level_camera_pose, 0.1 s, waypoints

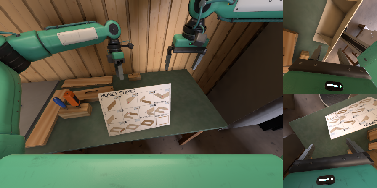R 173 246 363, 0 100 0, -100 0 0, 110. L -117 338 409, 8 92 -39, 46 -38 -80, 56. Base. Head 0 50. Camera 1460, 0 77 64, 100 0 0
R543562341500600500400500500110 L471584352508592461546462420056 B500500500 E500500

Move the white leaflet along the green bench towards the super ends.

L476585352508591458539459418056
